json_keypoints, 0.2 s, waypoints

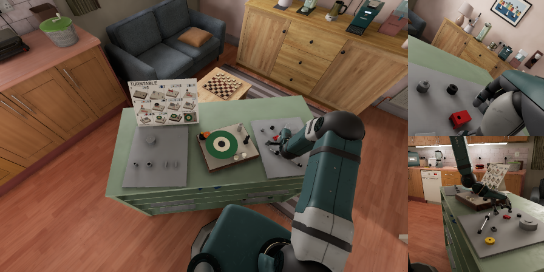R 671 114 52, 30 16 -94, 95 0 30, 29, tips 14 16 124, 15 77 126, 6 44 74. Base. Head 32 58. Camera -2 210 903, 45 28 -85, 53 -85 0
{"arm": {"points": [635.5, 95.0, 165.4, 647.9, 113.7, 45.0, 694.9, 113.6, 59.9], "thumb": [14.5, 16.2, 124.3], "index": [14.9, 77.4, 125.6], "middle": [6.3, 43.5, 73.9]}, "base": [0.0, 0.0, 0.000], "head": [0.558, 1.012]}

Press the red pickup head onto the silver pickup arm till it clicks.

{"arm": {"points": [634.7, 109.8, 166.5, 647.8, 114.7, 44.8, 694.2, 121.4, 60.0], "thumb": [14.6, 16.4, 124.3], "index": [14.9, 78.1, 125.6], "middle": [6.3, 43.6, 73.8]}, "base": [0.1, 0.0, 0.001], "head": [0.561, 1.012]}
